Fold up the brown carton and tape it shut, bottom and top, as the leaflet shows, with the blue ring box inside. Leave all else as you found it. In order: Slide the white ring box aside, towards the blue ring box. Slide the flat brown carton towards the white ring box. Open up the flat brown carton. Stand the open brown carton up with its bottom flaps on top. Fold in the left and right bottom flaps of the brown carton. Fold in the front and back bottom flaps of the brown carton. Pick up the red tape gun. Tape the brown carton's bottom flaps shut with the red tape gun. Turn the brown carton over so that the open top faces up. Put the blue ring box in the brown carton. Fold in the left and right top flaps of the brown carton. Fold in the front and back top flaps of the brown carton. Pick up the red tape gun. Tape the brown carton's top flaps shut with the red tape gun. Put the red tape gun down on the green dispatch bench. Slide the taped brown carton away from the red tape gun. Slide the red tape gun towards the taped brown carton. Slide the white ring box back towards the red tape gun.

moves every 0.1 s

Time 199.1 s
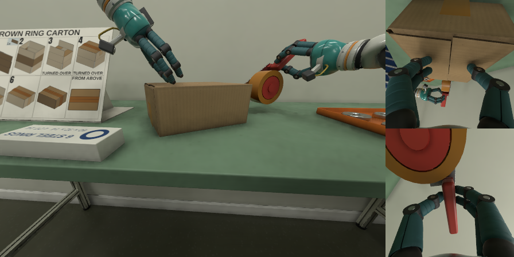C522 R573492368461501592444420477015t500483645i512515646m488516646e635461258 L485499337556581517461507592068t500543646i512458647m488457647e398472280 E492522

R492507498495499512500 Lt500508500
R493502498495499512500i500477489
R492501498494499513500 Li500496500
R492497499495499511500i500480490
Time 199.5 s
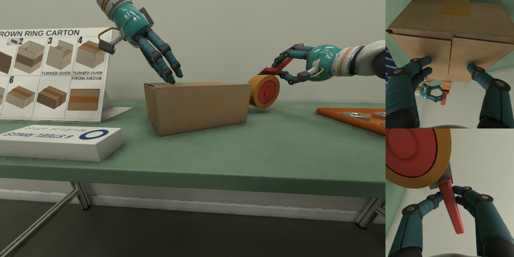C522 R572494367461501592458411483016t500481645i512511646m488517647e635463258 L485499337556581518461507592068t500543645i512458646m488457647e398472279 E492522

R494488499 Lt500509500
R495480499t500534481i500482491 Li500495500
R495477499 Li500495501
R495482500
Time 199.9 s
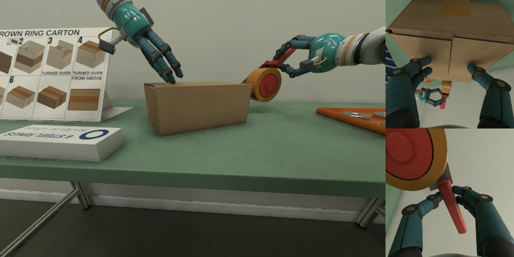C522 R571487366461501592460410484016t500481645i512511646m488517647e635459257 L485499337556581518461507592068t500543645i512458646m488457647e398472279 E492522

R496491500 Lt500510501i500495501
hold
hold
hold
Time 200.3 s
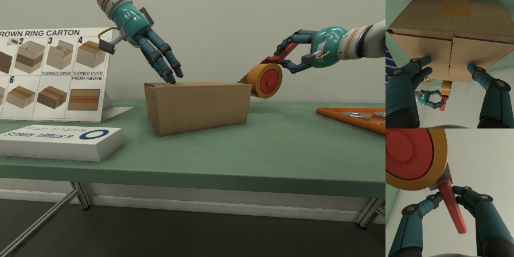C522 R571485367461501592460410484016t500481645i512511646m488517647e635457257 L485499337556581518461507592069t500543646i512457647m488457647e398472279 E492522

R494486499501499497500
R492473498503498490500 Lt500510500
R488468497505499487500
R484471495505499486500
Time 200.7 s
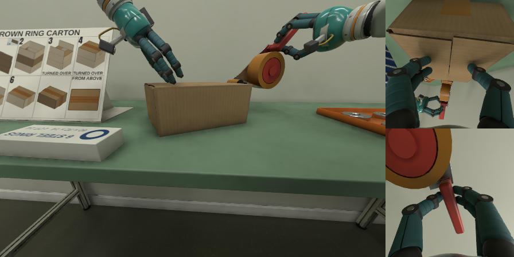C522 R569477366461501592447418478016t500481645i512512646m488517647e634452255 L485499337556581518461507592069t500544646i512457647m488457647e398472280 E492522

R481474494505499485500 Lt500510500
R479474493506500485500
R479476493506500485500
R477478492506500484500
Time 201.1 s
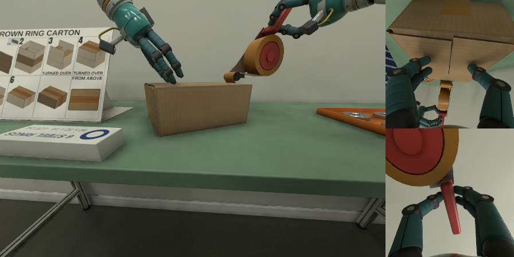C522 R559464362461502592428438471015t500482645i512513646m488516646e633449255 L485499337556581518461507592070t500544645i512456647m488457647e398472280 E492522

R475482492506500484500
R474484491507500484500 Li500497500
R474486491507500483500 Lt500509500
R473488490507500483500
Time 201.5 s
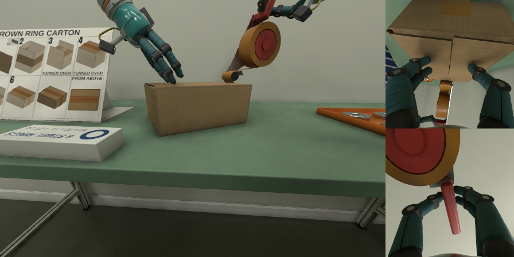C522 R548457357462502592415461465015t500482644i512513646m488516646e632450260 L485499337556581518461507592070t500544645i512456647m488457647e398472280 E492522

R472490490507499483500
R473492491506499484500i500478490e490505520
R483495495504500490500e493500513 Li500498500
Re496499505 Lt500508500
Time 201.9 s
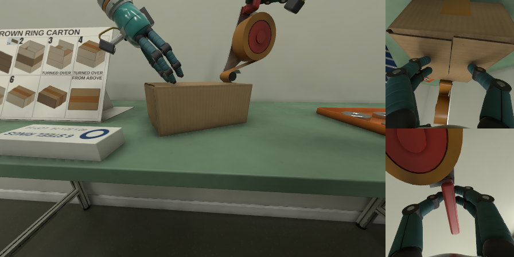C522 R539454353462502592409480463015t500482644i512514646m488516646e629452267 L485499337556581518461507592070t500544645i512456646m488457647e398472280 E492522

hold
hold
hold
Lt500508501i500499501
R500500502
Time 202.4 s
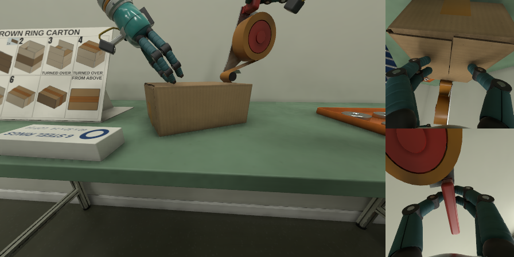C522 R539454353462502592409479463015t500482644i512514646m488516646e629452267 L485499337556581517461507592070t500544645i512456646m488457647e398472280 E492522

hold
Lt500507501
hold
Li500499500
R498501501500500499500
R491502498503500494500
R484504495505500490500 Li500500501
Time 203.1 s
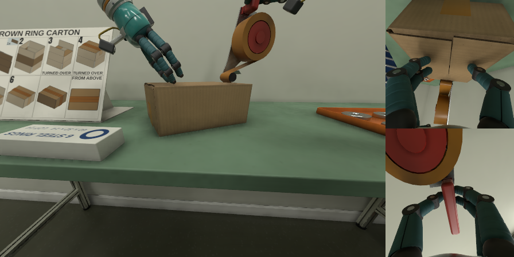C522 R538454353462502592409483462015t500482644i512514646m488516646e628453269 L485499337556581518461507592070t500544646i512456646m488457647e398472280 E492522

R486505496505500492500
R492506499502500496500 Lt500507500
R496507500500500498500
hold
